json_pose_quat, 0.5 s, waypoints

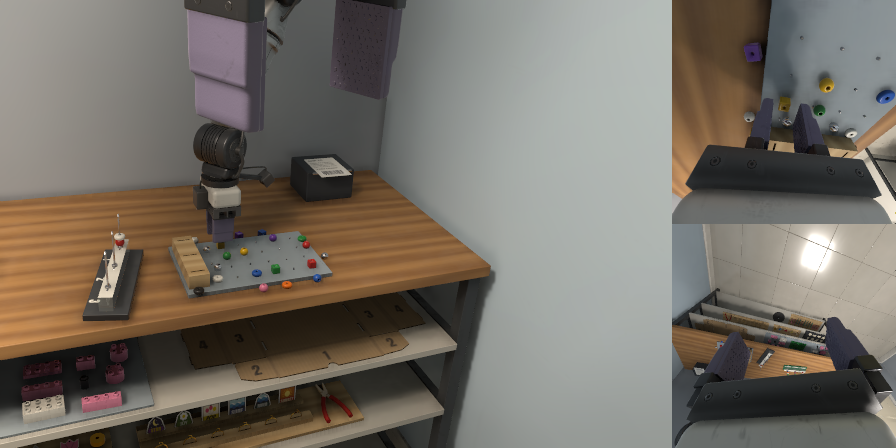R 632 -125 528, 0 0 -100, 0 -100 0, 94. L 22 371 45, 0 0 -100, 90 -43 0, 28. Base. Camera 855 -385 610, -54 73 -43, 78 62 8
{"right": {"position": [0.632, -0.125, 0.528], "rotation": [0.000, 1.000, 0.000, 0.000], "gripper": 0.094}, "left": {"position": [0.022, 0.371, 0.045], "rotation": [0.001, 0.846, 0.534, -0.001], "gripper": 0.028}, "base": [0.000, 0.000, 0.000]}

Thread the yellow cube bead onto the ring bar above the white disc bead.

{"left": {"position": [0.022, 0.371, 0.025], "rotation": [0.001, 0.842, 0.540, 0.000]}}
